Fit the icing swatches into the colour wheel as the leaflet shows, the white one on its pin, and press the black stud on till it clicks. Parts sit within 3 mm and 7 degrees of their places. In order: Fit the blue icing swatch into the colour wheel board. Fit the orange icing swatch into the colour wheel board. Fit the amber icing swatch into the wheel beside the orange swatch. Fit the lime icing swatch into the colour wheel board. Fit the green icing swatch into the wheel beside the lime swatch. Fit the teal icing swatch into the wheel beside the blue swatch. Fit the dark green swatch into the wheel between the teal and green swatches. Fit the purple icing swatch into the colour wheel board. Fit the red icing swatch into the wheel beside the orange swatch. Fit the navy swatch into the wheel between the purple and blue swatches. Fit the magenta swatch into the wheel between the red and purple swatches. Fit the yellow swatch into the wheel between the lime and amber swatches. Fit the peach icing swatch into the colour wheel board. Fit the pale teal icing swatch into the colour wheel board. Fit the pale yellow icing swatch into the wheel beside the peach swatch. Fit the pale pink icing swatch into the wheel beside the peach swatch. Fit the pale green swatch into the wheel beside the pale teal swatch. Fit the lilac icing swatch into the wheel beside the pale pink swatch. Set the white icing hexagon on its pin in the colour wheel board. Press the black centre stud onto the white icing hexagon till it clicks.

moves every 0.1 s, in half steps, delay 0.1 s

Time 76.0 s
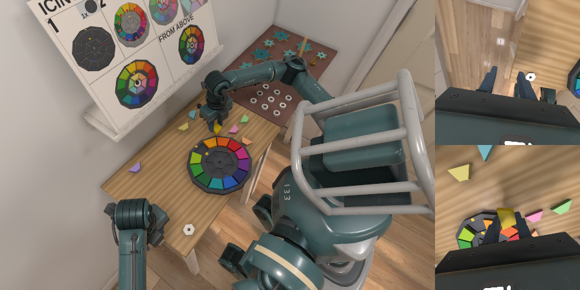C557 R502692396500600500581500559032e567652430 L461684294500600500561500579043e472651223

R467502445500608500500
R467508449500604500500e458488470
R469512455498596501500e464492472
R474512466498580501500
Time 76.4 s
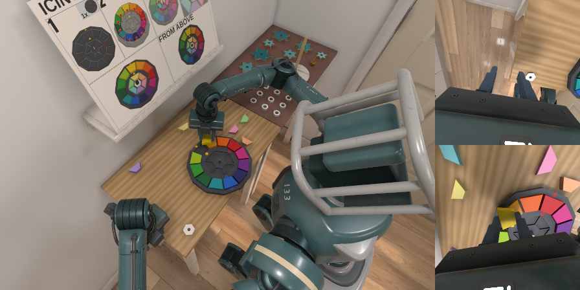C557 R495693383500600501598500482032e556650423 L461683294500600500561500579043e472651223

R480512474498562501500
R489508485500536500500
R498504496500512500500
R500500500
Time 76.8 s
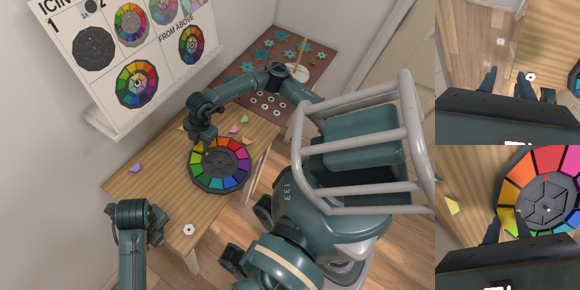C557 R490695378500600500580500440032e551650419 L461684294500600500561500579043e472651223

hold
R500500500500500500500
R500508500
R501518502
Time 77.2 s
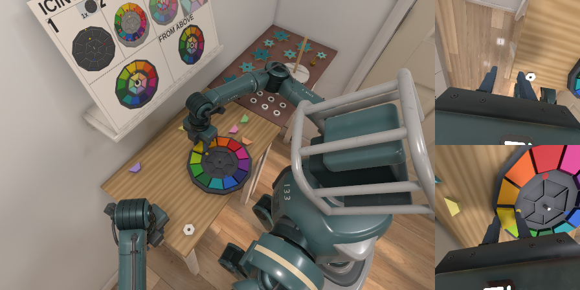C557 R490695378500600500579500439032e551650419 L461684294500600500561500579043e472651223

R501522502
R502520499
R502512499
hold
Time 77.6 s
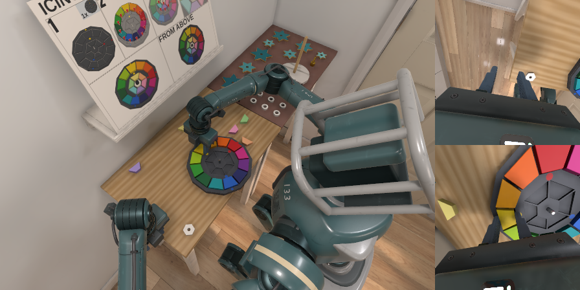C557 R490700378500600500579500439032e551652420 L461683294500600500561500579043e472651223

hold
R500502500500500500511
hold
hold
hold
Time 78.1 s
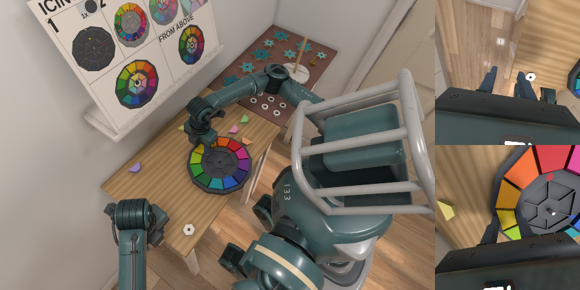C557 R491700378500600500579500439042e552653420 L461684294500600500561500579043e472651223

R498492501
R498482501
R512476503500500500519
R537476510500498500500
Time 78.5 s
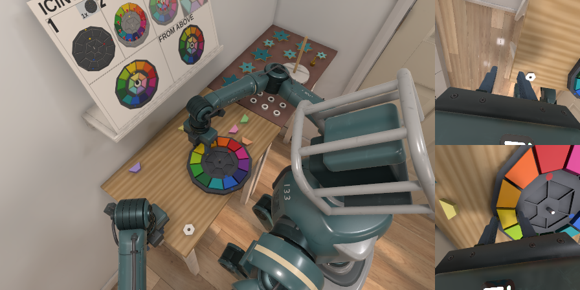C557 R490698378500600500579500439043e551652419 L461684294500600500561500579043e472651223

R561480519
R577486525500496500500
R588494527500494500500
R596502530500494500500
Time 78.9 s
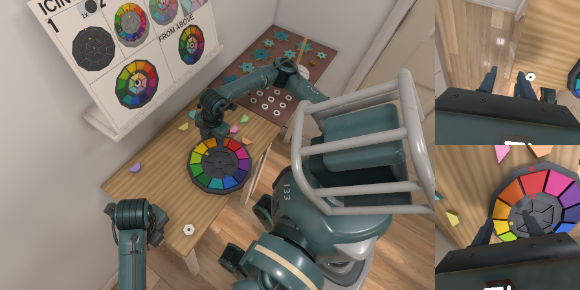C557 R502694381499600500581500441062e561650426 L461684294500600500561500579043e472651223

R598508529501494497500
R594512529501494497500
R583514524499494498500
R568514520499494498500
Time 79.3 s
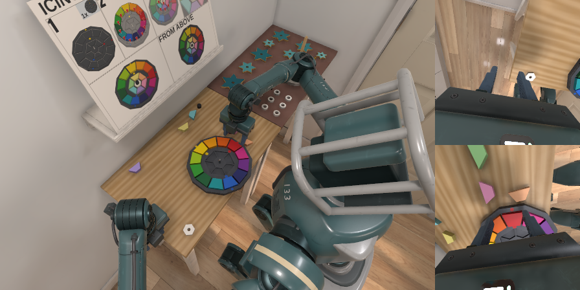C557 R523695387499600501583501445062e579652435 L461684294500600500561500579043e472651223

R545512513
R519506504
R504502500
R500500500
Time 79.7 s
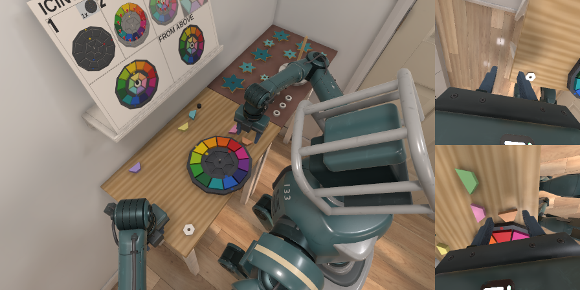C557 R533697390500600500585500447062e589654437 L461683294500600500561500579043e472651223

hold
R500510500
R500526500500498500500
R500530500500498500496
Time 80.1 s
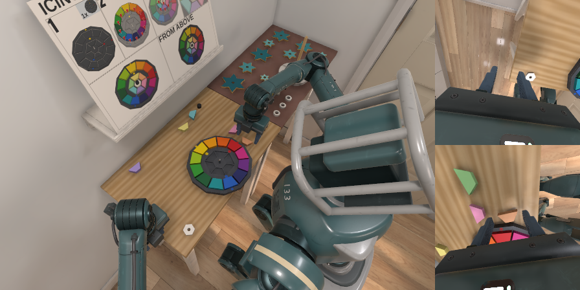C557 R533699390500600500585500447062e589654437 L461684294500600500561500579043e472651223

R500522500
R500510500500500500481
hold
hold
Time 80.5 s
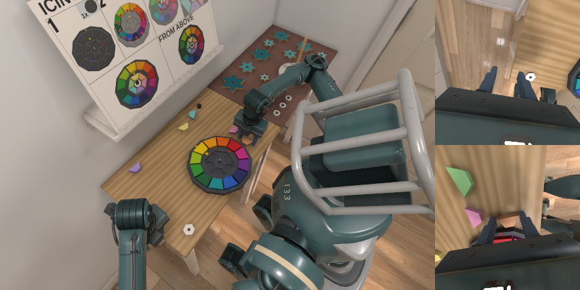C557 R533703390500600500585500448048e590657438 L461683294500600500561500579043e472651223

hold
hold
hold
R500486500
R497472499500498500500
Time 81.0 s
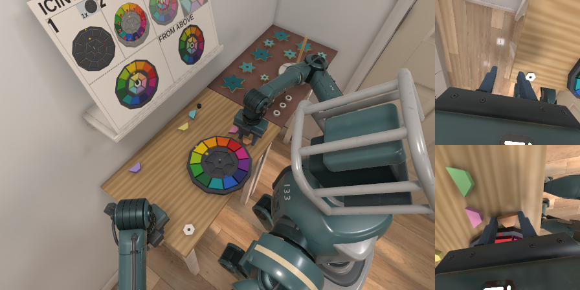C557 R533703390500600500585500448044e590657438 L461683294500600500561500579043e472651223

R487464495500492500500
R472462491500486500500
R454468479500478500500
R441480465500472500500
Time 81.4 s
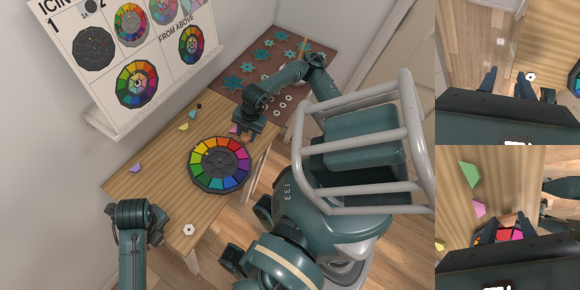C557 R530695389500600500588500453044e586653437 L461683294500600500561500579043e472651223

R431494454500470500500e420490472
R428504451500470500500e419492466
R434510455500474500500
R446514463501480502500
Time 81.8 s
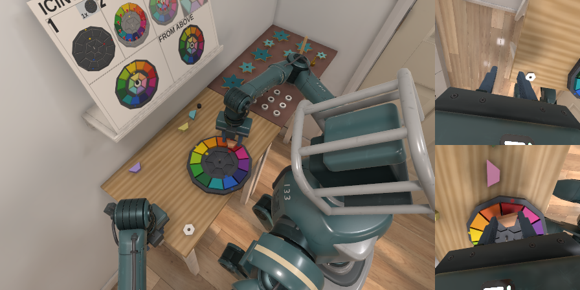C557 R516693380500600500596500473044e568651431 L461683294500600500561500579043e472651223

R471510478501488502500
hold
R500500500
hold
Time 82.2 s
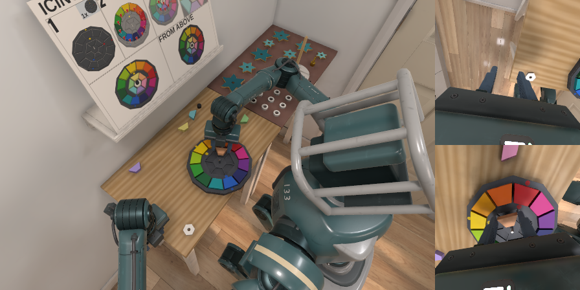C557 R508695375500600500598500483044e561652426 L461684294500600500561500579043e472651223

R500502500
R500510500498502501500
R501518502
R501522502500502500500
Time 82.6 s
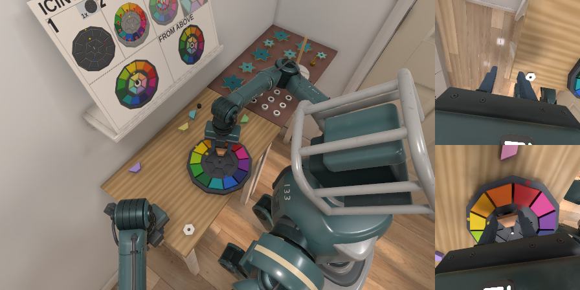C557 R508697375500600500598500482044e561652427 L461683294500600500561500579043e472651223

R500520500
hold
R500504500
hold
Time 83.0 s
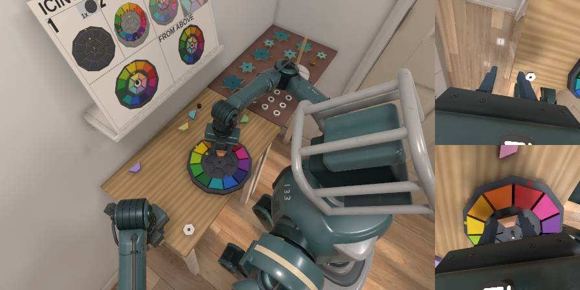C557 R508700375500600500598500481044e561654427 L461683294500600500561500579043e472651223

hold
R500502500500500500511
hold
hold
hold
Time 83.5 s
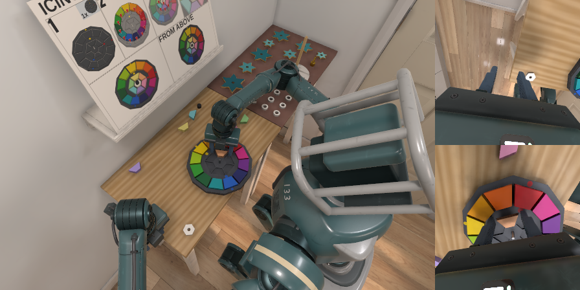C557 R508700375500600500598500481055e561654427 L461684294500600500561500579043e472651223

R500490500
R500474500
R493468514500500500504
R480476535
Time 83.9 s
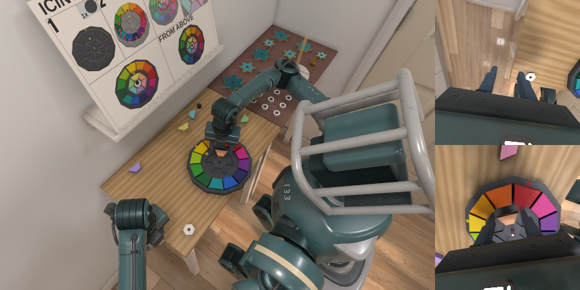C557 R508696375500600500598500481055e561653427 L461683294500600500561500579043e472651223

R468490560500498500500
R456502579
R447510593500498500500
R442514600
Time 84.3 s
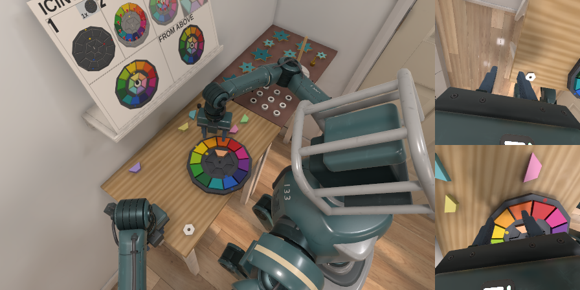C557 R501695389500600500598500482059e563652428 L461683294500600500561500579043e472651223

R439514604501498502500
R441514598
R447510589503498501500
R454506575
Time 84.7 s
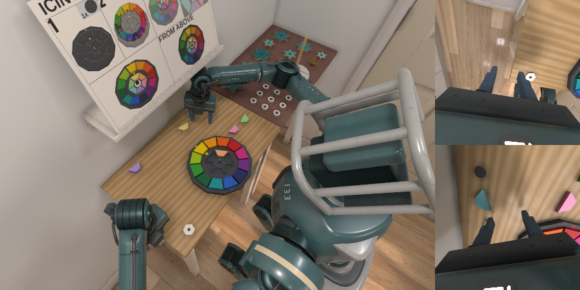C557 R488698411500600499599500483059e561653427 L461683294500600500561500579043e472651223

R467502550
R486500522
hold
hold
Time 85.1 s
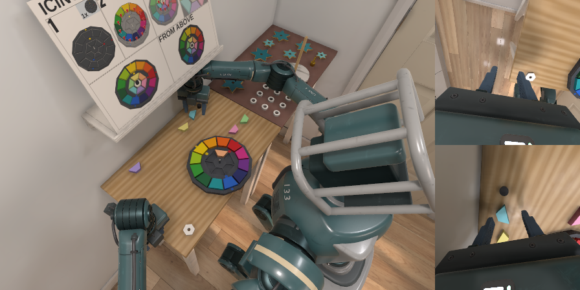C557 R483698420500600500599500484059e557653424 L461684294500600500561500579043e472651223

hold
R497514499
R498524501500502500500
R500524500
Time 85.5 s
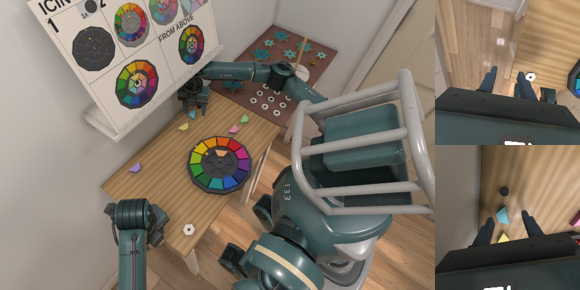C557 R483700420500600500599500484059e557653424 L461683294500600500561500579043e472651223

R500514500500502500460
R500506500500500500460
R500500500500500500465
hold
